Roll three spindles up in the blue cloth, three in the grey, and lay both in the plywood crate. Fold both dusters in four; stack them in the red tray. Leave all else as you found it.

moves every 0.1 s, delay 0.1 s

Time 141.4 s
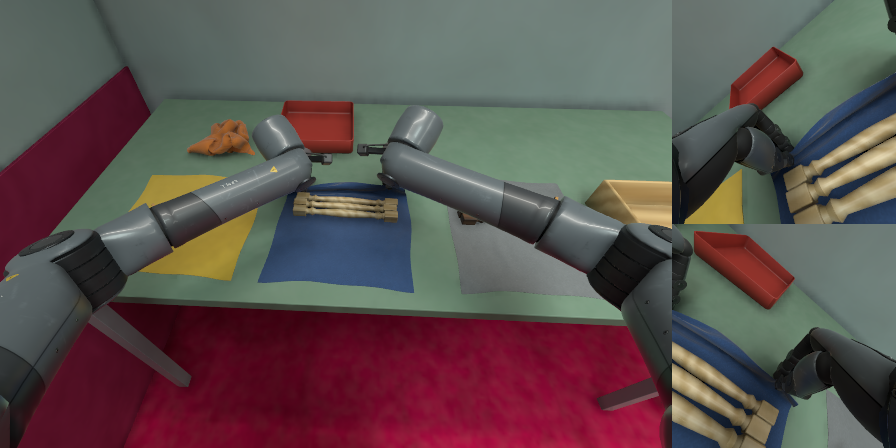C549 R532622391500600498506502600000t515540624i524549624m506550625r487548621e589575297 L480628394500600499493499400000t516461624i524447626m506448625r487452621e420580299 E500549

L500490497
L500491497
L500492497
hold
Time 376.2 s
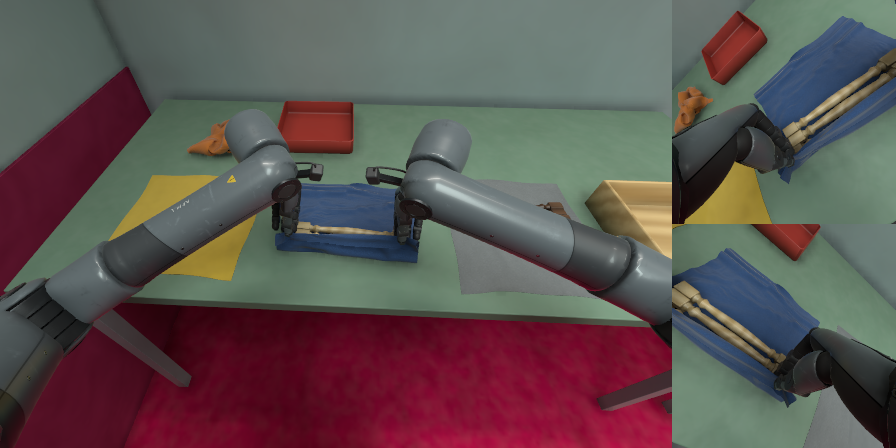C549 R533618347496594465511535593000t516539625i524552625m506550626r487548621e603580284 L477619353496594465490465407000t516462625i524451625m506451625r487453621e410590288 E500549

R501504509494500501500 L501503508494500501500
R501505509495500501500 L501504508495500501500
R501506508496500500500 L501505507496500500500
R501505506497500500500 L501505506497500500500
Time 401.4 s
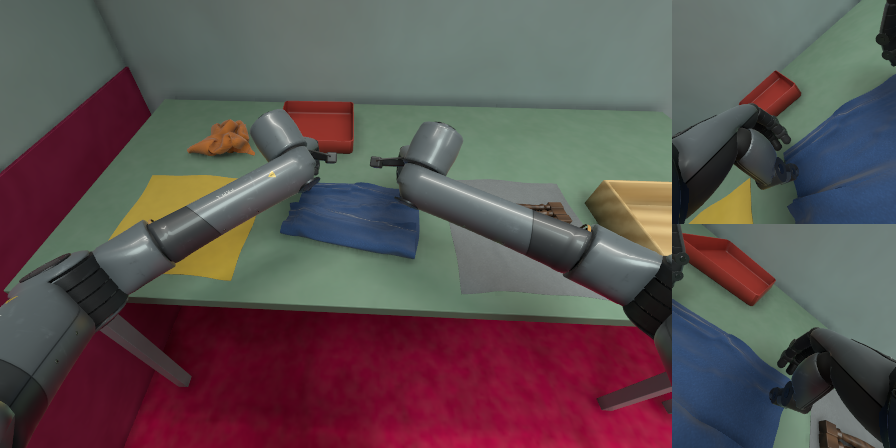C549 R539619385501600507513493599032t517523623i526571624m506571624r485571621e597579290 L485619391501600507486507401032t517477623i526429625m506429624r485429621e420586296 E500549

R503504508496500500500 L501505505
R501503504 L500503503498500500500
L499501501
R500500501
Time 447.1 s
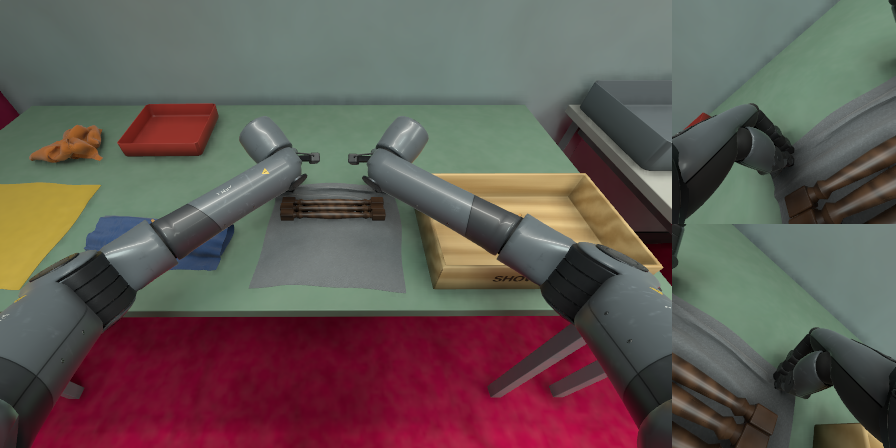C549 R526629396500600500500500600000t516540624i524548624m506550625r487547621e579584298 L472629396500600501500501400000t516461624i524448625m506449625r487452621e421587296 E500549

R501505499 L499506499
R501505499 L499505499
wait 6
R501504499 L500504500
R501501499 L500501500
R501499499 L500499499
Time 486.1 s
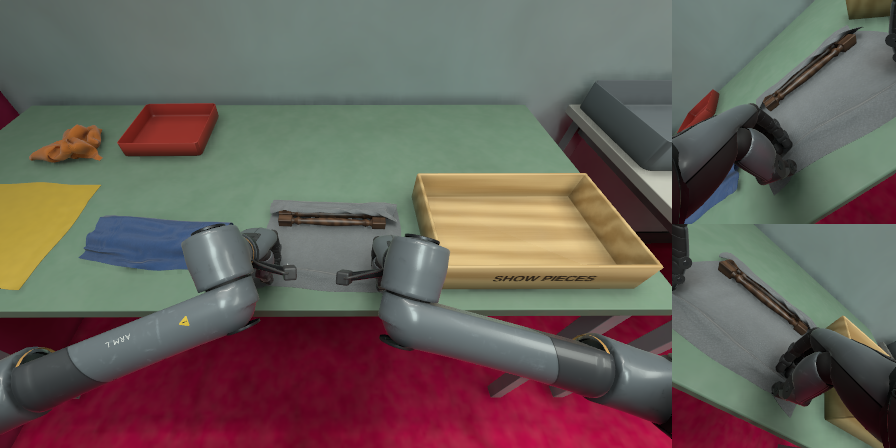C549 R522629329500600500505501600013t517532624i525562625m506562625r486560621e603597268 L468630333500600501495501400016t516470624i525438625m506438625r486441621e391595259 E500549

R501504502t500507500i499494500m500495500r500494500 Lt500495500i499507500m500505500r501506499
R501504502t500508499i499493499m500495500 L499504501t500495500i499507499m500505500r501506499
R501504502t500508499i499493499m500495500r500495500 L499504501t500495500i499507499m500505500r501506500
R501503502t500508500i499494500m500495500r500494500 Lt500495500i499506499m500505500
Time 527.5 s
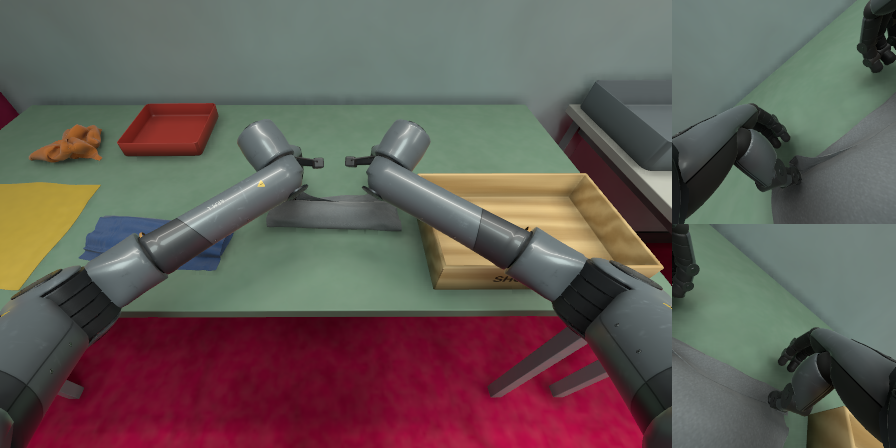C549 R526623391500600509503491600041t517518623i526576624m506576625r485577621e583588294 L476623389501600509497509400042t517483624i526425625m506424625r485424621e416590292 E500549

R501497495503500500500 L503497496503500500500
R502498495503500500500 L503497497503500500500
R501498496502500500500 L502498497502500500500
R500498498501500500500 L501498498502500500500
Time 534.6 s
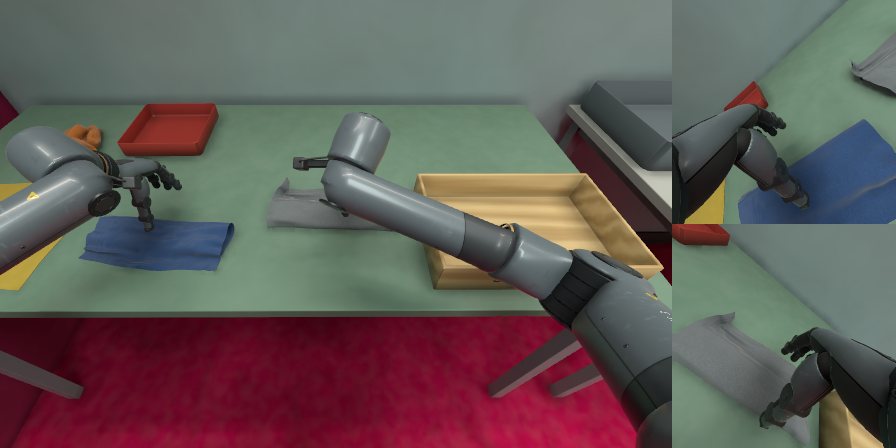C549 R504612370501600503503497600090t517494623i528600625m506600625r483600621e578587297 L409613361501600503493503400096t517510623i529396624m506396625r482397621e375569250 E500549

R490505499 L491502491
R496503500 L496501496
hold
hold
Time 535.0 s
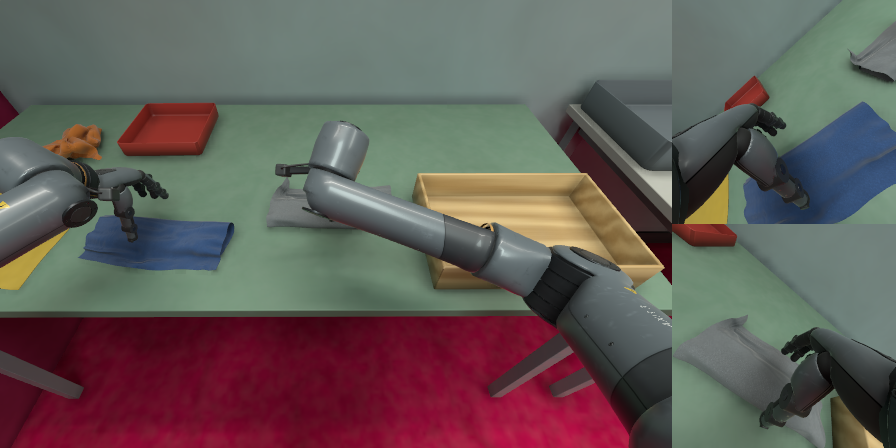C549 R498614370501600503503497600090t517494623i528600625m506600625r483600621e574587298 L404614356501600502492502400096t517510623i529396624m506396625r482397621e374565245 E500549

hold
L500501500
R500502500499500500500 L500502500
R500504500 L500504500
R500505499 L500505500
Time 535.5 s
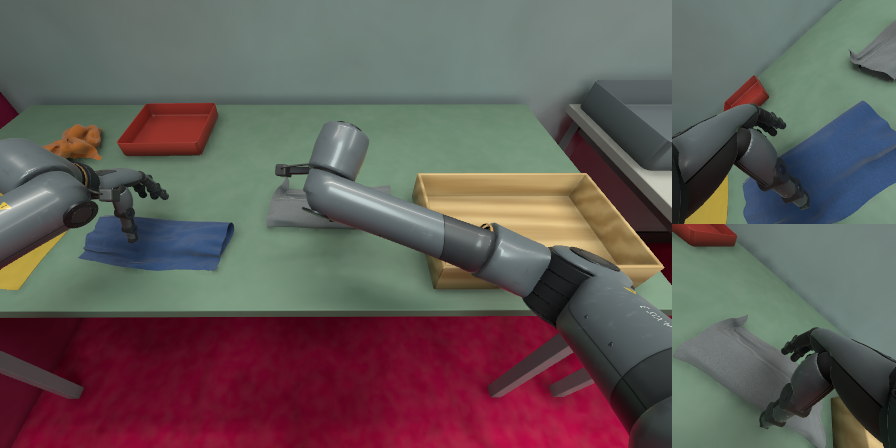C549 R498614370501600502503498600090t517494623i528600625m506600625r483600621e574587298 L404614356501600502492502400096t517510623i529396624m506396625r482397621e374566245 E500549

R501505499 L500506500
R501505500 L500506500499500501500
R500506500499500501500 L500505500
R500506500 L500505500
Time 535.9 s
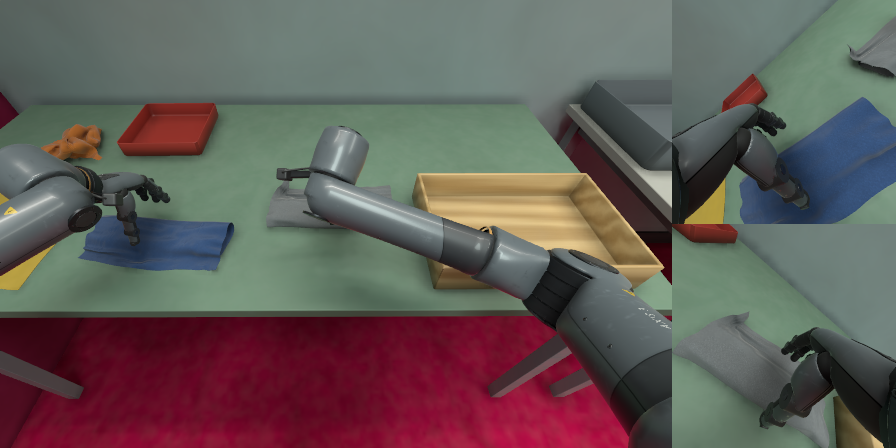C549 R499617370501600502503498600090t517494623i528600625m506600625r483600621e574588297 L404617356500600501492501400096t517510623i529396624m506396625r482397621e374567245 E500549

R500505500 L500506500
R500505499 L500506499
R500506499 L500505499
R500506500 L501505500
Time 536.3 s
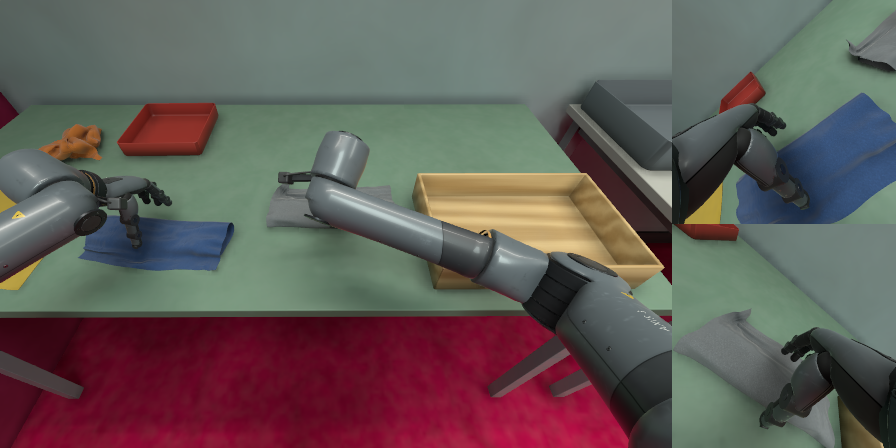C549 R499619370500600501503499600090t517494623i528600625m506600625r483600621e574589297 L404619356500600501492501400096t517510623i529396624m506396625r482397621e374568245 E500549

R500505500499500500500 L501506500
R500505500 L500506500
R500505500 L499505500499501500500
R500505499 L500504500
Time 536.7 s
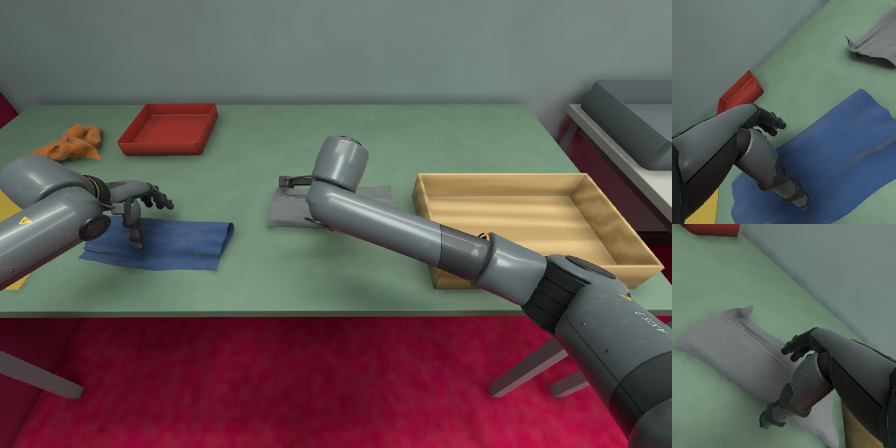C549 R499622370500600500503500600090t517494623i528600625m506600625r483600621e574589296 L404622356500600501492501400096t517510623i529396624m506396625r482397621e375569245 E500549

R500504500 L500504500500500500500
R500504500 L500504500
R500504500 L500504500
R500504500 L500504500
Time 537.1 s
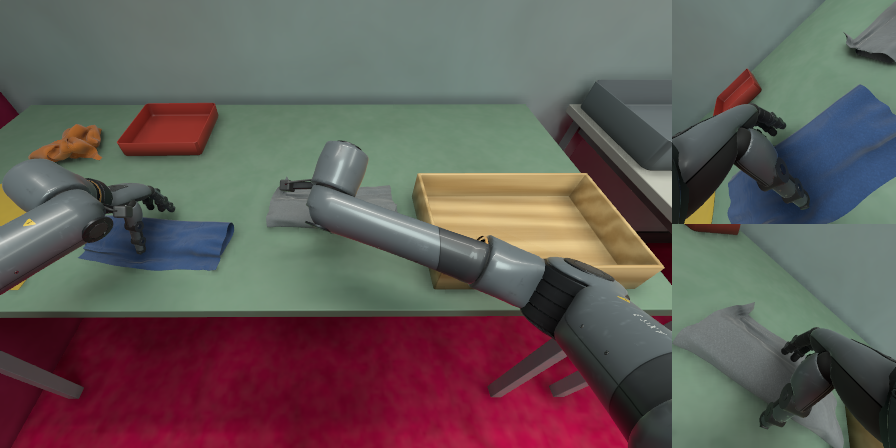C549 R499624370500600500503500600090t517494623i528600625m506600625r483600621e574590296 L404624356500600500492500400096t517510623i529396624m506396625r482397621e375570245 E500549

R500503500 L500504500
R501504500 L500504500
R501504500 L500504499
R500504500 L500504499
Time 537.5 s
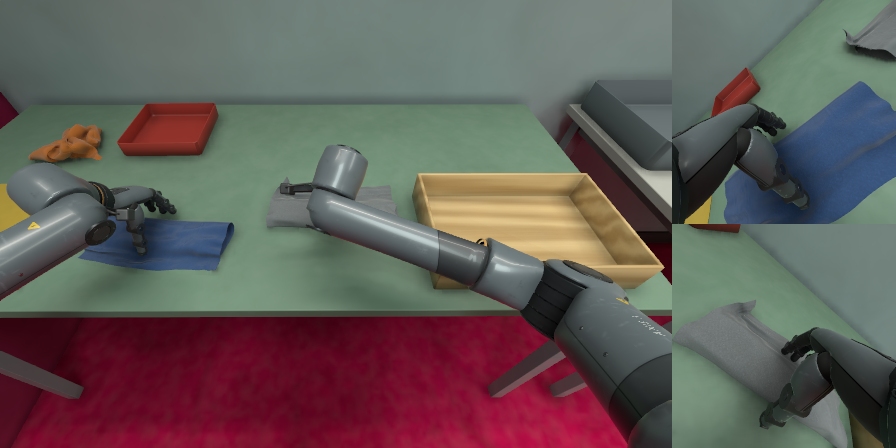C549 R499625370500600500503500600090t517494623i528600625m506600625r483600621e574591295 L404626356500600500492500400096t517510623i529396624m506396625r482397621e375571245 E500549

R500504500 L501504500
R500504500 L500504500
R500503500 L500504500
R500503499 L500504500
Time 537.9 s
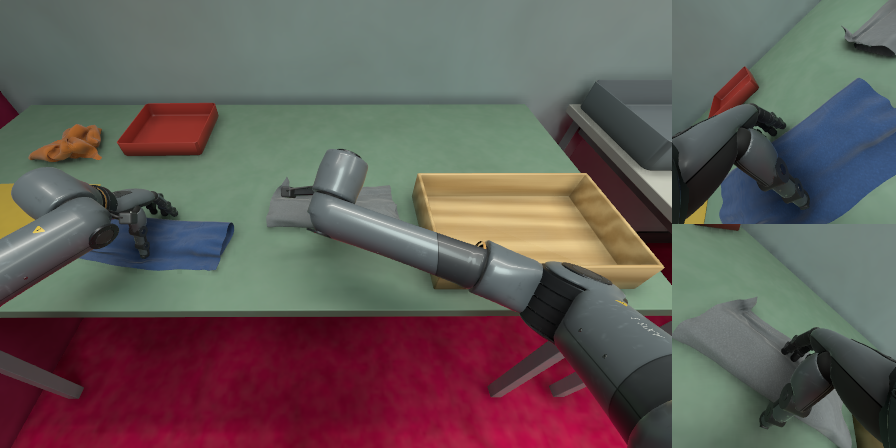C549 R499627370500600500503500600090t517494623i528600625m506600625r483600621e574591295 L404627356500600500492500400096t517510623i529396624m506396625r482397621e375572245 E500549

L500502500
R500501500 L500501500
R500501500
hold
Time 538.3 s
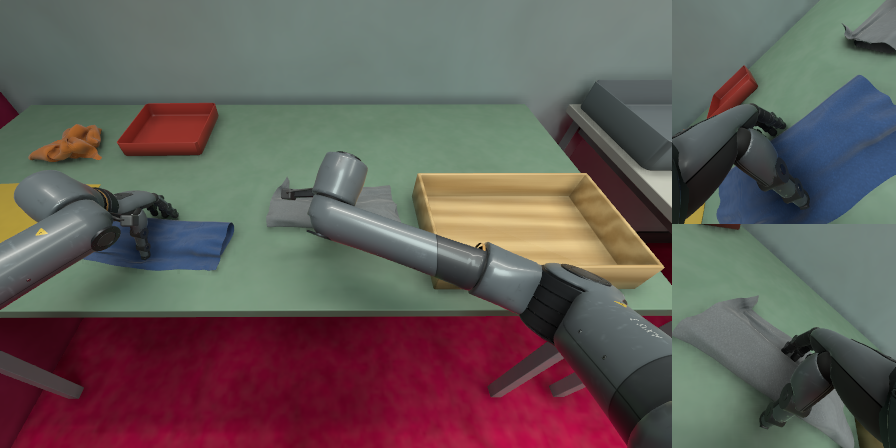C549 R499628370500600500503500600090t517494623i528600625m506600625r483600621e574592295 L404629356500600500492500400096t517510623i529396624m506396625r482397621e376573245 E500549

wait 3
L500500500
hold
R500501500 L500501500
hold
hold
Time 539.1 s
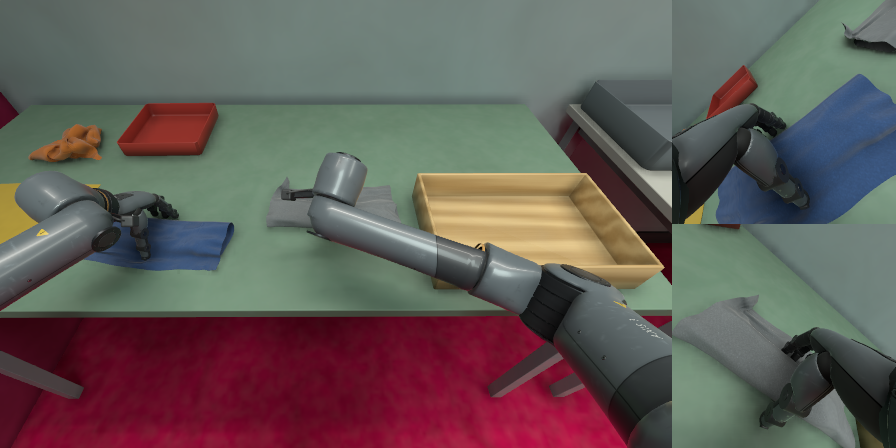C549 R499629370500600500503500600090t517494623i528600625m506600625r483600621e574592295 L404629356500600500492500400096t517510623i529396624m506396625r482397621e376573245 E500549

hold
Rt500505500i500495500m500497500r500497500 Lt500494501i499506501m500503500r500503500
Rt500506500i499494500m500496500r500496500 Lt500493501i499507501m500504500r500504500
Rt500505500m500495500r500496500 L500500499t500493500r500504500
Rt500505500i499495500m500495500r500496500 Lt500496500i500503500m500504500r500504500
Rt500505500i499494500m500495500r500496500 Lt500496500i500503500m500504500r500504500
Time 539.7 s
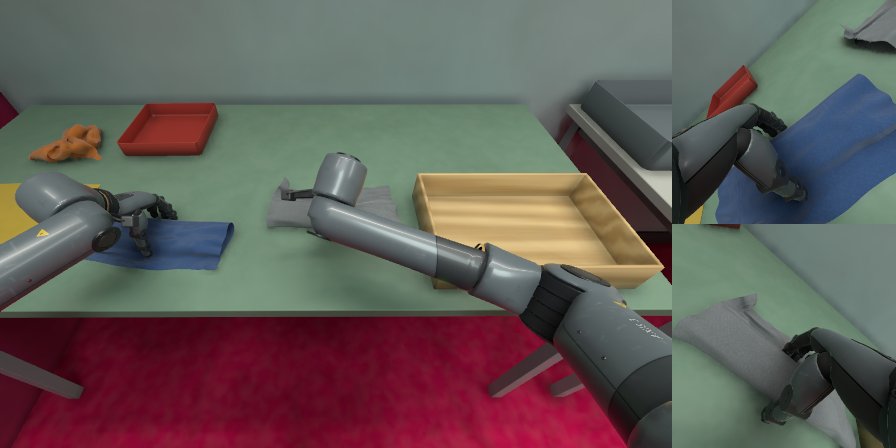C549 R499629370500600500503500600080t517499624i528595625m506596625r483596621e574592295 L404629356500600500492500400085t517503624i528403625m506399625r483400621e376573245 E500549

Rt500505500i499494500m500495500r500496500 Lt500495500m500504500r500504500
Rt500505500i499494500m500495500r500496500 Lt500495500i500503500m500504500r500505500
Rt500505500i499494500m500495500r500496500 Lt500495500m500504500r500505500
Rt500505500i499494500m500495500r500495500 Lt500495500i500503500m500504500r500505500
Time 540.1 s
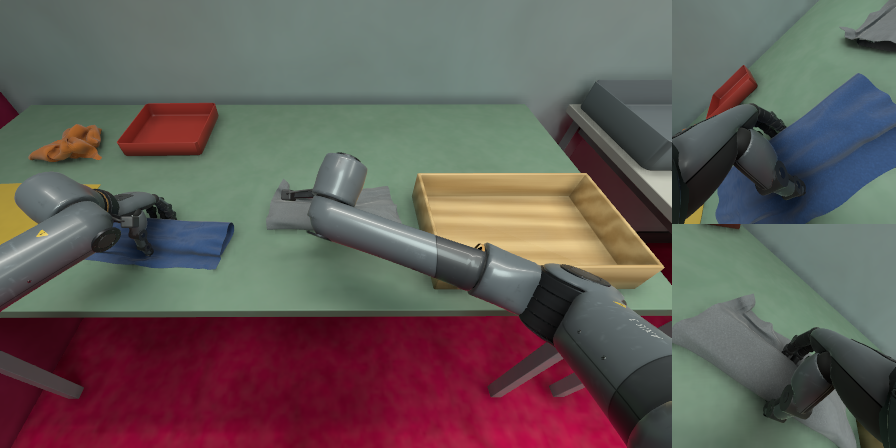C549 R499629370500600500503500600068t517505624i527588625m506590625r483591621e574592295 L404629356500600500492500400076t517498624i528407625m506404625r483405621e376573245 E500549

Rt500504500i499495500m500495500r500495500 Lt500495500m500504500r500505500
Rt500504500i499495500m500495500r500495500 Lt500496500i500503500m500504500r500505500
Rt500505500m500495500r500495500 Lt500496500m500505500r500505500
Rt499500500i500495500m500495500r500495500 Lt500496500i500502500m500505500r500505500
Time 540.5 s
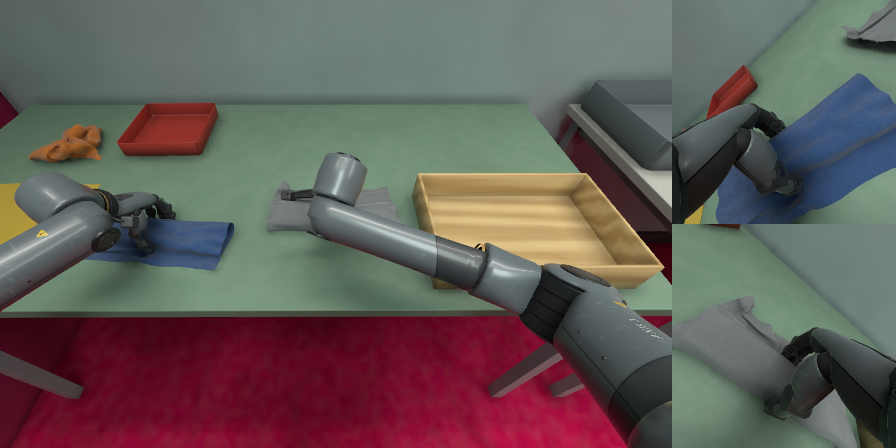C549 R499629370500600500503500600061t517507624i527584625m506585625r484585621e574592295 L404629356500600500492500400066t517492624i528410625m506409625r484412621e376573245 E500549

Rm500495500r500495500 Li500503500m500505500r500505500
Rt500501500i500495500m500495500r500495500 Lt500496500m500505500
Rt500501500i500495500m500494500r500495500 Li500503500m500505500r500505500
Ri500495500r500495500 Lt499500500i500503500m500505500
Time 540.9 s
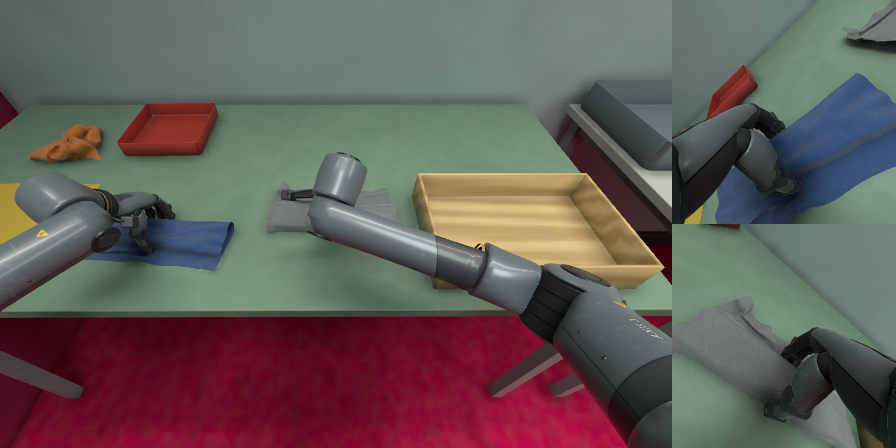C549 R499629370500600500503500600061t517504623i527581625m506581625r484581621e574592295 L404629356500600500492500400061t517491624i527413625m506414625r484415621e376573245 E500549

Ri500495500m500494499r500495500 Lm500506500r500505500
Rt500503500i500495500m500494499r500495500 Lt499500500i500503499m500506499r500505500
Ri500495500m500494500r501494500 Li500503499m500506499r500505500
Rt500503501i500495500m500494500 Lt500499500i500504500m500506499r500505500
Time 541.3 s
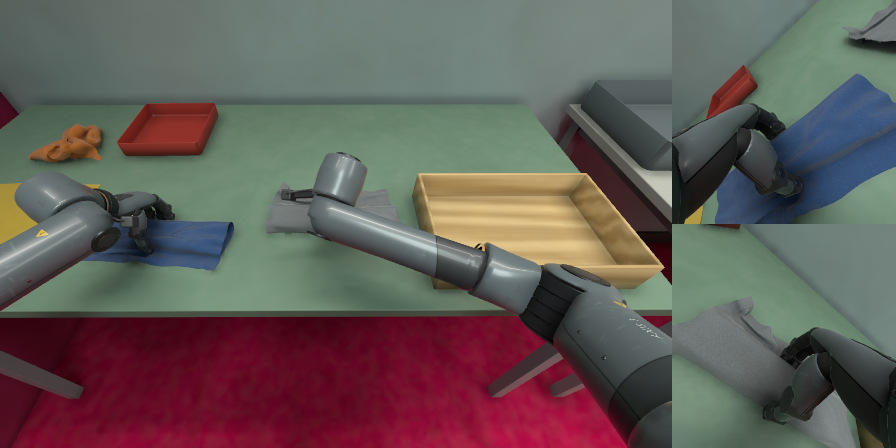C549 R499629370500600500503500600060t517501623i526578625m506578625r485577621e574592295 L404629356500600500492500400061t517495624i527416625m506418625r484418621e376573245 E500549

Ri499494500r501494499 Lt500499500i500505500r500505500
Rt500503500i499494499m500499499r501493499 Li500505500m500505500r500506500
Rt500503500i499493499 Lt500498500i500505500m500505500
Rt500503500r501494500 Li500505500m500505500r501506499
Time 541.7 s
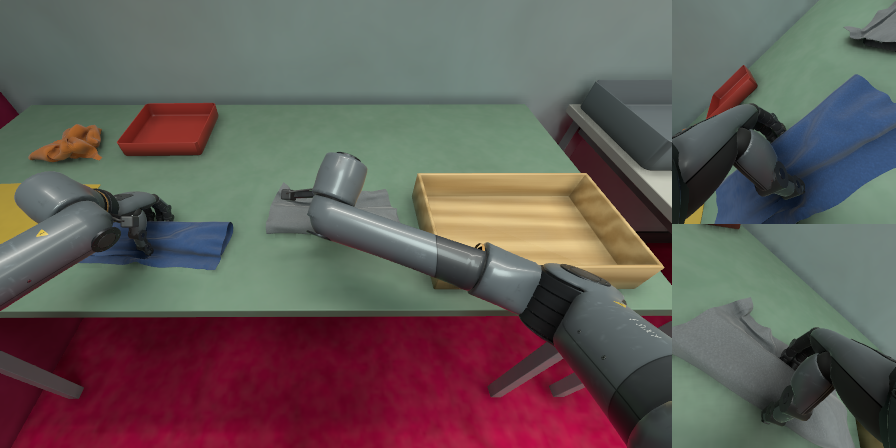C549 R499628370500600500503500600060t517498623i526574625m506574625r485573621e574592295 L404629356500600500492500400060t517498623i526421625m506421625r485423622e376573245 E500549

Rt500507501i500497500m500498500r500499499 Lt500497500i500505500m500506499r501506499
Rt500512501i500494499m500496499r500497499 Li500505500m500506499r501506499
Rt500518501i499492498m500495499 Li500505500m500506500
Ri499491498r500498499 Lt499497501i499505500m500501500r501506500
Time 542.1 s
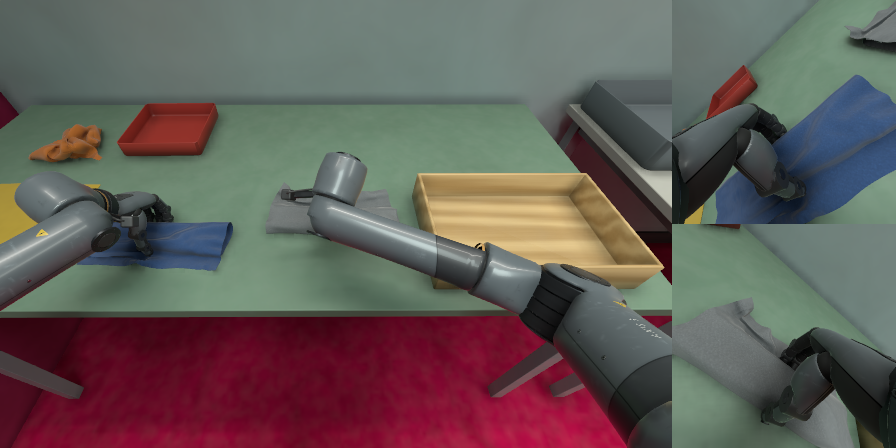C549 R499628370500600500503500600060t517498623i526574625m506574625r485572621e574592295 L404629356500600500492500400059t518500623i526424625m506424625r485426621e376573245 E500549

Li499506499
Rt501516501i499492499m500496500 Lt499497500i499506499m500500499r501506500
Rt500511499i499492499m500494499 Lt499498500i499506499r501507499
Rt500511499i499491499m500493500 Lr501507499
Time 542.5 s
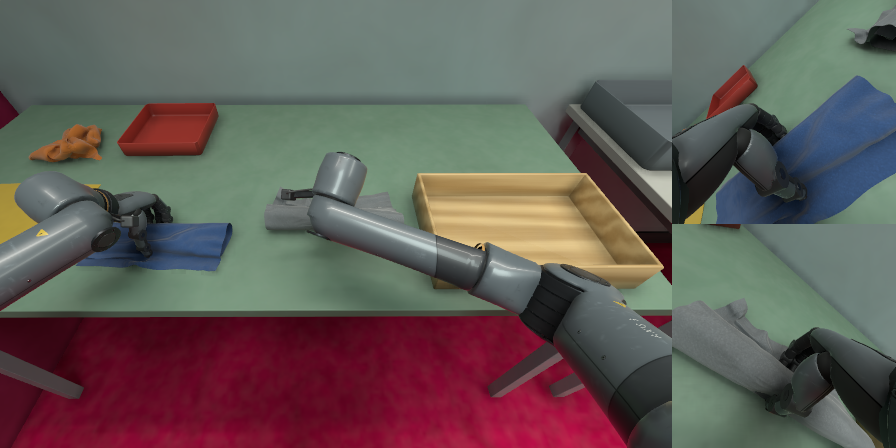C549 R499629370500600500503500600041t517511624i525568624m506570624r485571620e574592295 L404629356500600500492500400060t517503623i526427625m506426625r485429622e376573245 E500549

Rt501512498i499490498m500493499 Lt500495501i500501500m500501500r500503499
Rt501513499i499489498m500493499 Lt500489501i500503499m500502499r500503499
Ri499489498m500493499 Lt500483501i500506499m500504499r500504499
Rt501514499m500493499 Lt500482501i499507498r500504499
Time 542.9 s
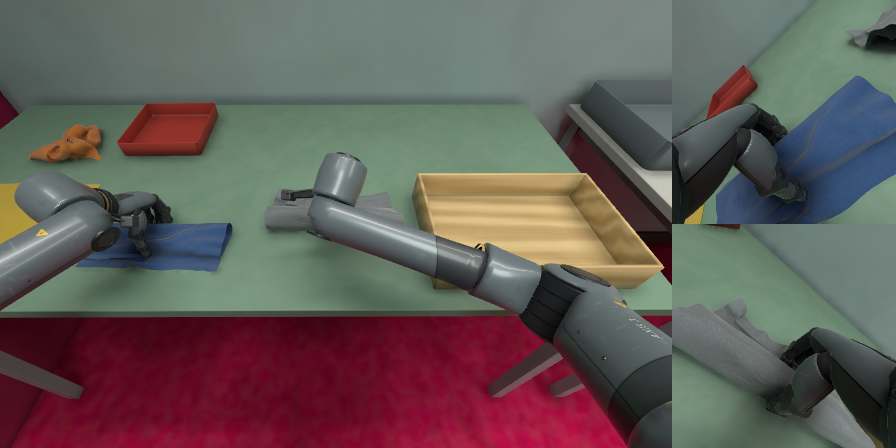C549 R499628370500600500503500600039t517511624i525566625m506567625r485570620e574592295 L404629356500600500492500400060t518503623i526427625m506426624r485430622e376573245 E500549

Rt501515498i499489497m500492498
Rt501516498i499489497m500493498 Li499508499
Rm500493498 L500502499
Rt501512499i499490498m500494499 L500502499t500484501m500503500
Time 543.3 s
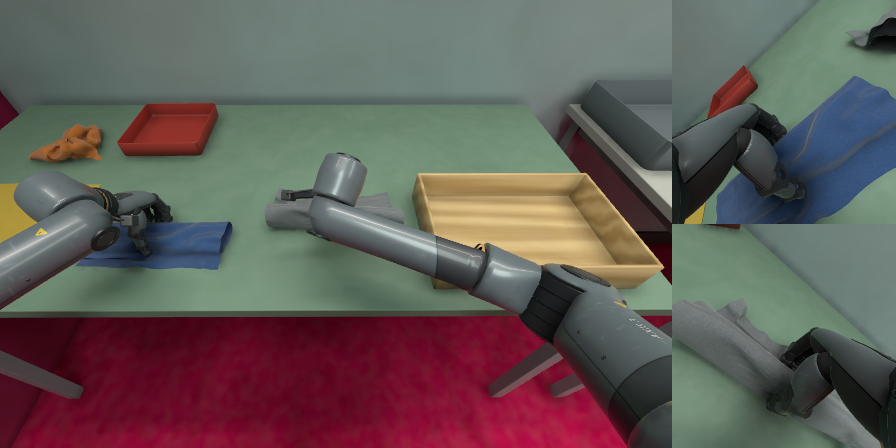C549 R499629370500600500503500600030t517516623i525562624m506562624r485570620e573592295 L404629356499600500492500400057t517501623i526428624m506428624r485430622e375573245 E500549

Rt501508499i499493499m500495499 Lt500488499i499508499m500505500r500502500
Ri499492499m500495499 L500499499t500488499i499508499m500506500
Rt501510499i499492498m500494499 Lt501488499i499509499m500506500
Rt501511498i499491498m500494499 Lt501488499i499509499m500507500r500502500
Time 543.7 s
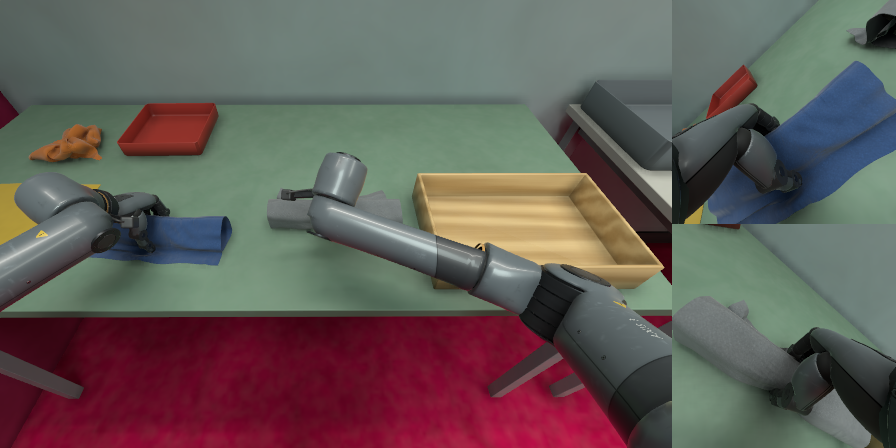C549 R499628370500600500503500600019t517521623i524556624m506558624r485570620e574592295 L404629356500600500492500400035t517486624i525436624m506433624r486434621e376573245 E500549

Rt501512498m500493498 L500500500t501490498i499509499m500507499
Rt501513498i499491497m500493498 Lt500490498i499508499m500507499
Ri499490497 Lt500491498i499508498m500506499r500502500
Rt501514498m500493498 Lt501490498i499508498m500506499
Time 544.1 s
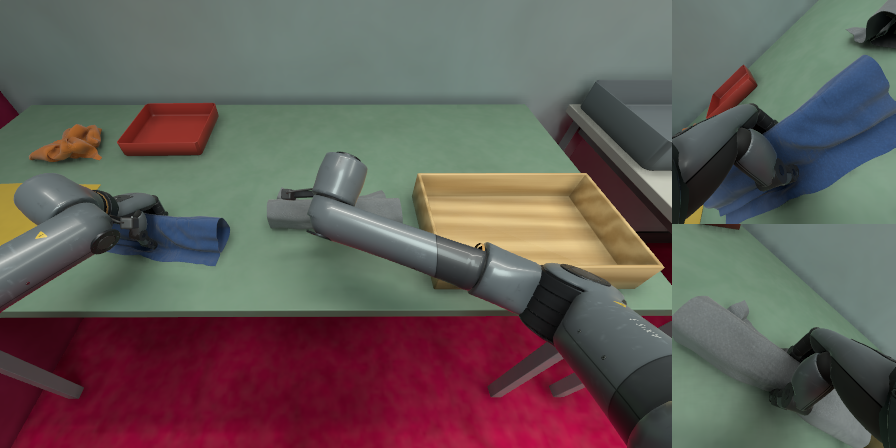C549 R499628370500600500503500600019t517521623i524555625m506557625r485570620e574592295 L404629355500600500492500400020t517479623i524443624m506441623r486436621e376573245 E500549

Lt501489498i499509498m500506499
Rt501515497m500493497 Lt501488498m500506499r500502500
Ri499490496m500493497 Lt501487498i499509498m500506499
Rt502516497 Lt501486498i499510497m500507498
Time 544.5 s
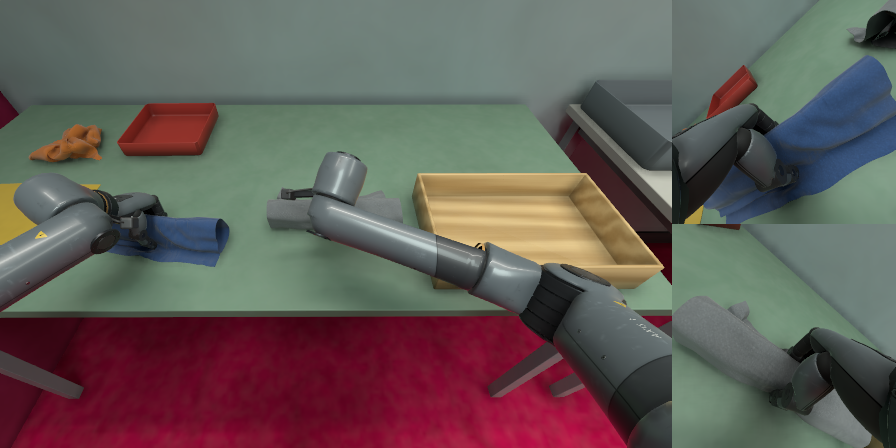C549 R498628370500600500503500600019t516520623i524554625m506556625r485570620e574592295 L404629356500600500492500400019t517480623i524445625m506443625r486438621e376573245 E500549

R501502500 Lt501485498r500502499
Li499510497m500507498
Li499510497m500507498
Lt502482497i499511496m500508497
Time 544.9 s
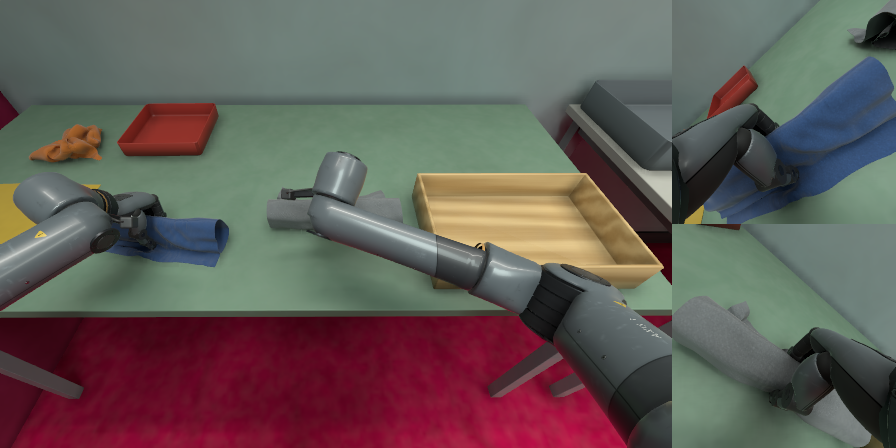C549 R498628370500600500503500600019t516520623i524554625m506556625r485570620e574592295 L404629356500600500492500400019t516481624i524446625m506444625r486440620e375573245 E500549

Li499512496m500509497
hold
hold
Lt502479496i499511496m500508497
